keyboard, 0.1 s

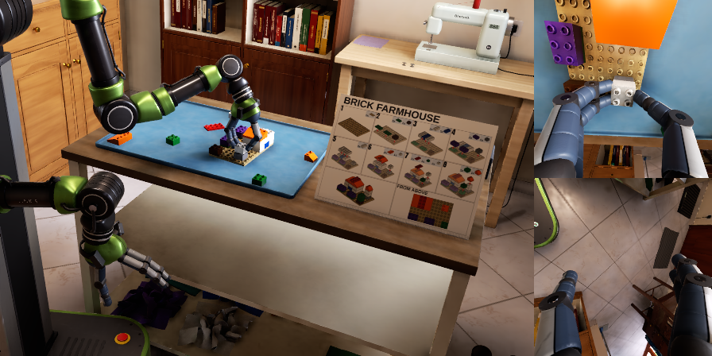R -226 815 936, 51 86 -5, 85 -52 -8, 126, tips 0 -75 146, 12 74 147, -12 74 147. L -23 760 1556, -4 100 1, 88 5 -46, 25, tips 0 21 144, 12 -21 146, -12 -21 147. Base. Camera 817, 3 49 87, 100 -7 0

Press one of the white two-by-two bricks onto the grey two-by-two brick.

L> a2 x15
